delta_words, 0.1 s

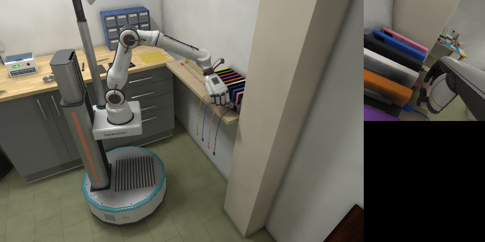R 230 802 1187, 17 98 6, 39 -1 -92, 9, tips 25 45 154, 25 89 157, 9 62 105, -14 57 94, -30 55 85. Base. Camera 1728, -1 61 79, 100 1 0

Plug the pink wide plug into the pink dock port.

R down 3 close 1t500500500i500499500m500500500r500500499l500500500 B500500500
